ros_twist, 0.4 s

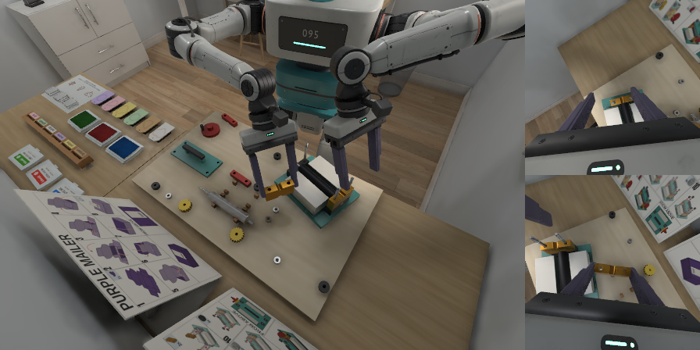R 556 70 148, 35 34 -88, 70 -72 0, 80. L 473 250 194, 19 36 -91, 83 -56 -5, 86. Base. Camera 877 203 681, -52 -29 -81, -42 91 -5

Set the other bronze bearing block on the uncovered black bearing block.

right_twist: {linear: {x: -0.236, y: 0.007, z: 0.135}, angular: {x: 0.03, y: -0.01, z: 0.51}}
right_gripper: {position: 0.070}
left_twist: {linear: {x: -0.041, y: 0.118, z: 0.031}, angular: {x: -0.56, y: 0.53, z: -0.84}}
left_gripper: {position: 0.040}
cmd_vel: {linear: {x: 0.000, y: 0.000}, angular: {z: 0.000}}
